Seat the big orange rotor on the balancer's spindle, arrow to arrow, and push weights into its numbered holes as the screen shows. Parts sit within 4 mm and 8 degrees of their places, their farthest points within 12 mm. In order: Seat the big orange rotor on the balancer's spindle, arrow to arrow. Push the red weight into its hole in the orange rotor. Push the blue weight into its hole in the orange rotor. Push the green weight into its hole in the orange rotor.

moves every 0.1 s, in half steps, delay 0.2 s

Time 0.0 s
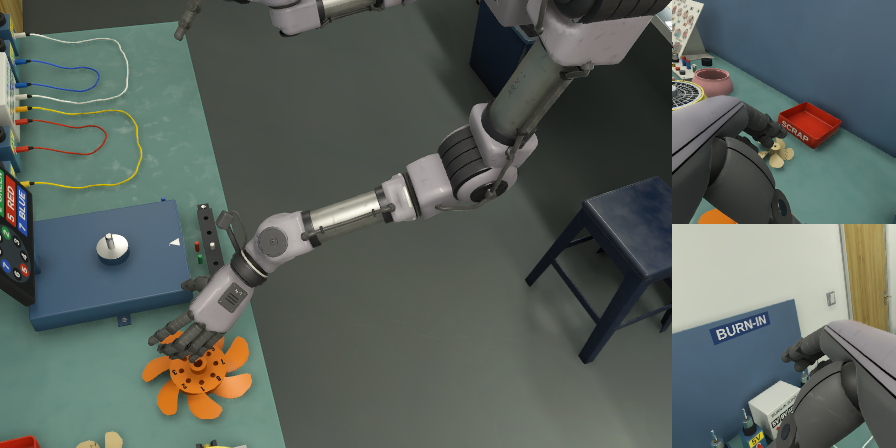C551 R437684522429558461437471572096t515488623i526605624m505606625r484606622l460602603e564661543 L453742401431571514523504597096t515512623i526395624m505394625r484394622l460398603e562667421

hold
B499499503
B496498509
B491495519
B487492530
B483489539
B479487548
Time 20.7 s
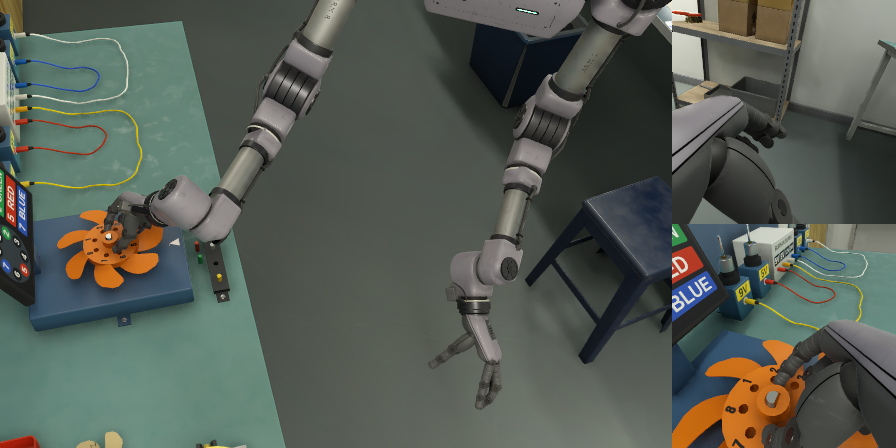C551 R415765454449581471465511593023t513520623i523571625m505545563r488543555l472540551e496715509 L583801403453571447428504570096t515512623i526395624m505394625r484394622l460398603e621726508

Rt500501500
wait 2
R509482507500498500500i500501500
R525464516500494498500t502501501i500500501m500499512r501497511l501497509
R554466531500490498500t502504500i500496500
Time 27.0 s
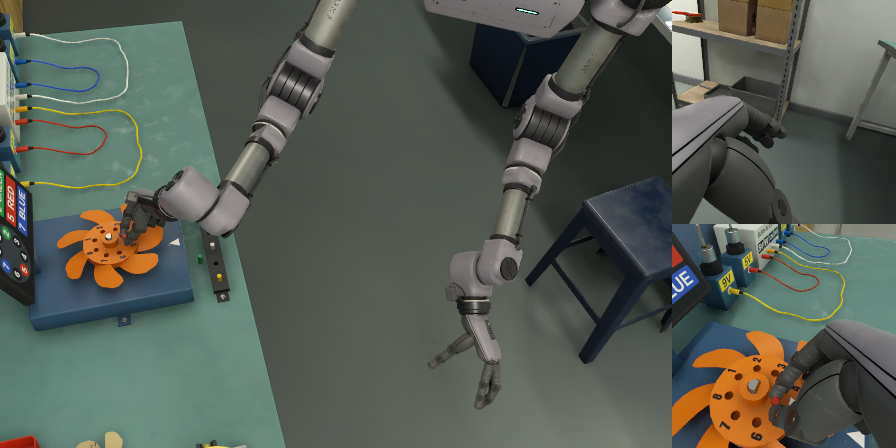C551 R422762453453583469471519594000t514539623i521556625m505545563r488543556l472541550e498717511 L583801403453571447428504570096t515512623i526395624m505394625r484394622l460398603e621726507

R502508500t505516494i499483492
R504512500t505517494i498482492
R504514500
R504514502t505518493
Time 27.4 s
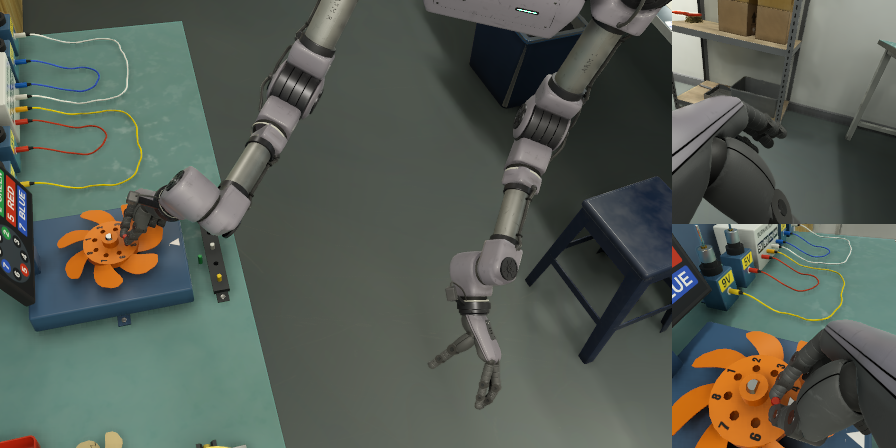C551 R422762454453583469471519594000t514539623i521556625m505545563r488543556l472541550e498717511 L583801403453571447428504570096t515512623i526395624m505394625r484394622l460398603e621726507

L502500500
R506512503
hold
hold
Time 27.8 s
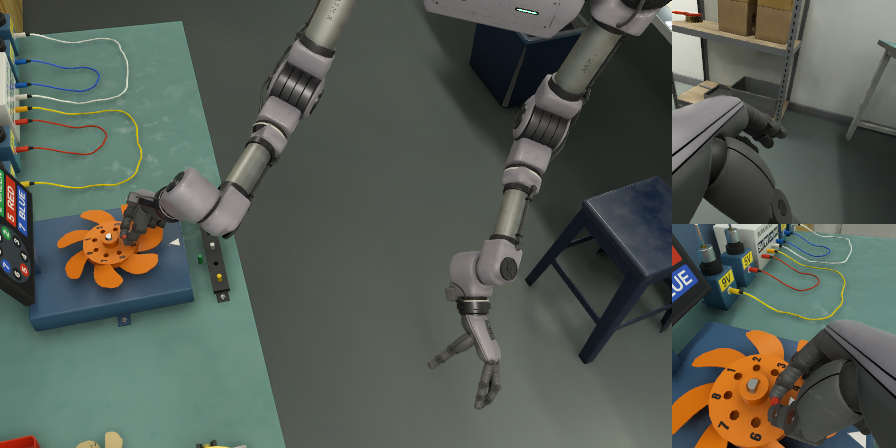C551 R422762454453582469471519594000t515538624i521555625m505545563r488543556l472541550e498717511 L583801403453571447428504570096t515512623i526395624m505394625r484394622l460398603e621726507

R504508500t503514495i499487494
R502504500t501505499i499495499
R502502498t500499500i500501500
R500502498
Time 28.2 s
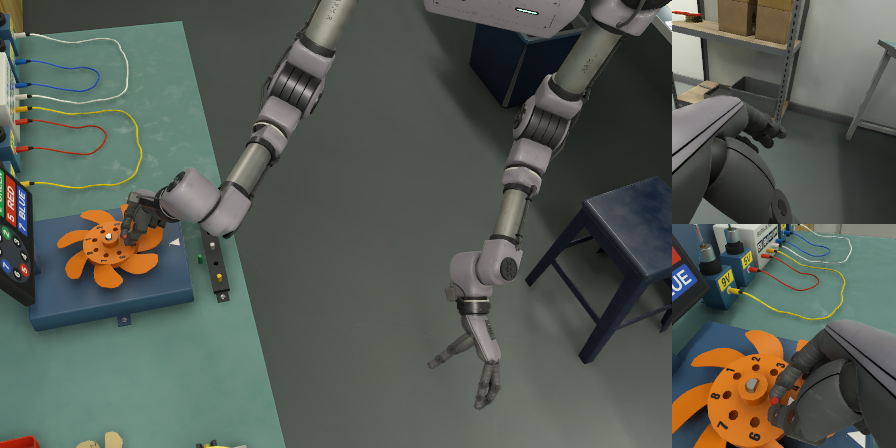C551 R422762454453582469471519594000t515538624i521555625m505545563r488543556l472541550e498717512 L583801403453571447428504570096t515512623i526395624m505394625r484394622l460398603e621726507

R500502498t500499500
R500500500t500499500i500500499
R500498500t500499500i500501500
R500496500
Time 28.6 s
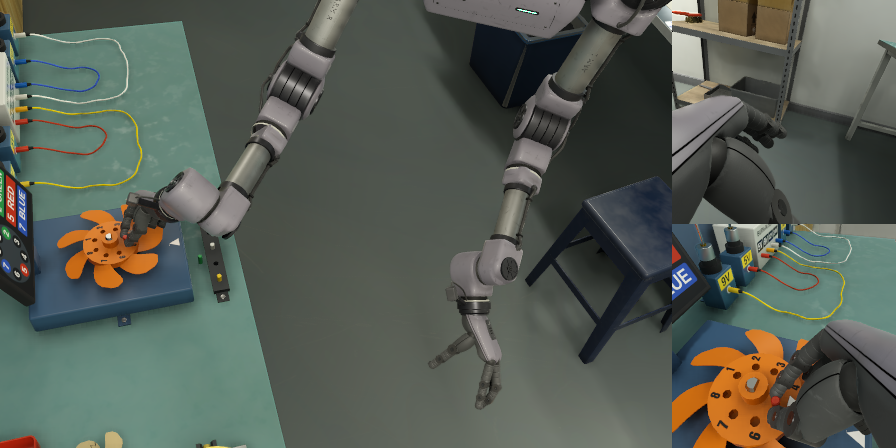C551 R422763453453583469471519594000t515537624i521558625m505545563r488543556l472541550e498717511 L583801403453571447428504570096t515512623i526395624m505394625r484394622l460398603e621726507

R500490500502500502500
R500484502504500502500m500499511r501497510l501497509
R500482502504500502500t501503500i500496500
R500484502504500502500
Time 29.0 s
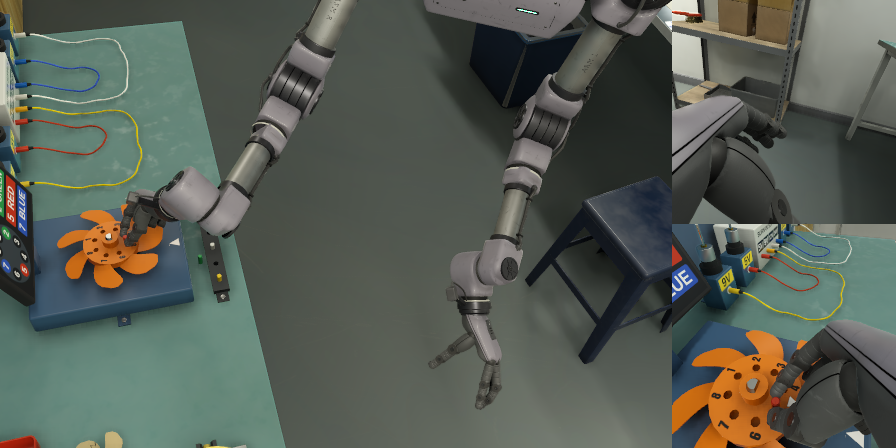C551 R422762453453583469471519594001t514536624i521559625m505545563r488543556l472541550e498717511 L583801403453571447428504570096t515512623i526395624m505394625r484394622l460398603e621726507

R500490500i499496500
Rt500503500i500495500
R500504500i500495500
R500508500t500503501
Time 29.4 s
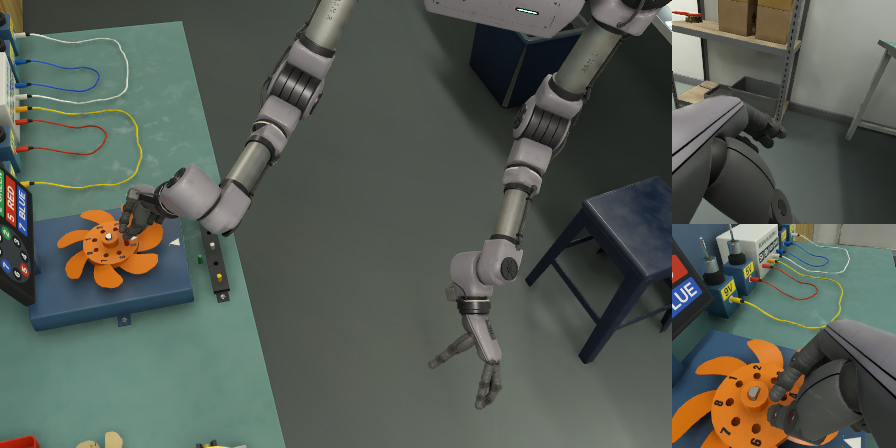C551 R422758454452583471470516594000t515539624i521555625m505544574r489540566l473538559e498717511 L583801403453571447428504570096t515512623i526395624m505394625r484394622l460398603e621726507

R500512502t500503501
R502512502t500502499i499495498
R504514502t500505497i499492497m500500498r500500498l500500498
R504518502t500507497i499491497m500500497r500500497
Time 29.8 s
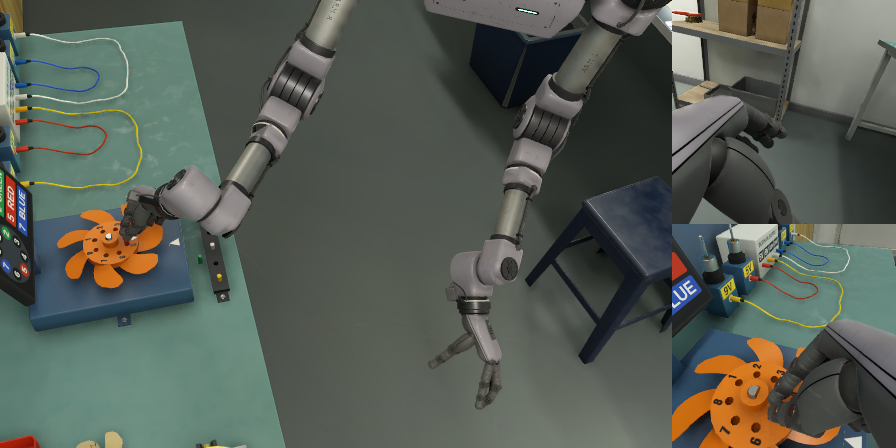C551 R422759454452583471470516594000t515540625i521552626m505544574r489540566l473538559e498717511 L583801403453571447428504570096t515512623i526395624m505394625r484394622l460398603e621726507

R506524505m500500497r500500497l500500497
R508528505m500500497r500500497
R511530507m500500497l500500498
R511528507m500500497r500501498l500501498
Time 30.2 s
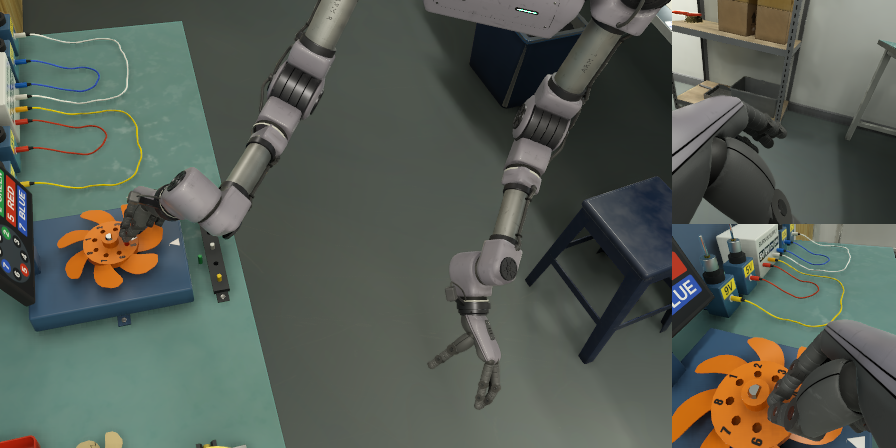C551 R422760454451582471470516594000t515540624i521549625m505544571r489540563l473538557e498717511 L583801402453571447428504570096t515512623i526395624m505394625r484394622l460398603e621726507

hold
hold
hold
R508514503t501507498i500496499
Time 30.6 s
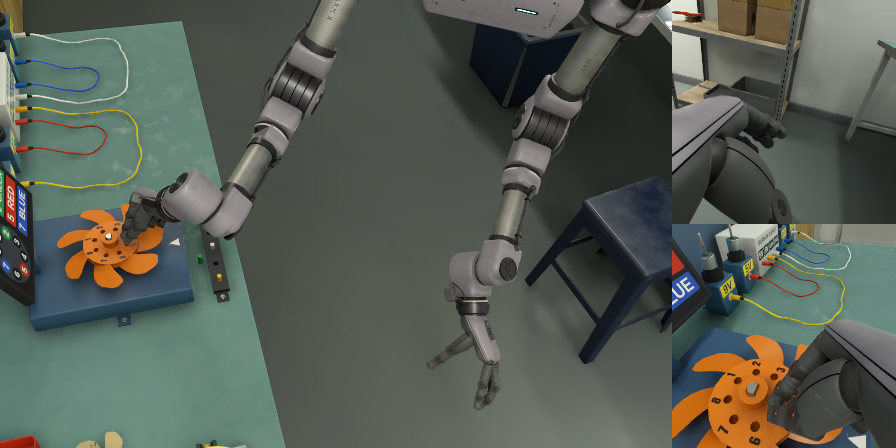C551 R422761454451582470470516594000t515538625i520548625m505544568r488541560l473538555e499717512 L582801402453571447428504570096t515512623i526395624m505394625r484394622l460398603e621726507

R506504501t500501499i500503500m500500503r500499502l500500502
R502494500t500495499i501512501m500500506r500499505l500499504
R498484502t500493500i501513501m500500506r500499505l500499504
R498480518502496498500i501516500l500499503
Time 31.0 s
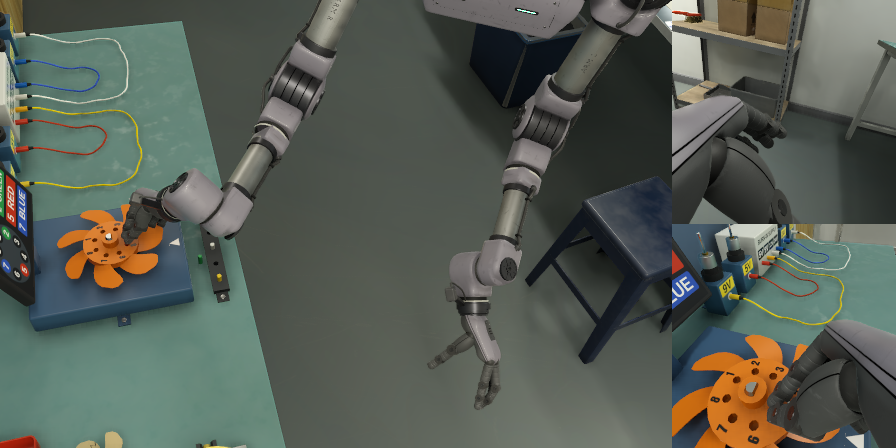C551 R423761454451582471470516594000t515538625i520548625m505544568r489541561l473539555e499717511 L583801402453571447428504570096t515512623i526395624m505394625r484394622l460398603e621726507

R503482538502488498500i501507500
R507496563502478498500i500502500
R508506573502468498500
R508510573502462498500
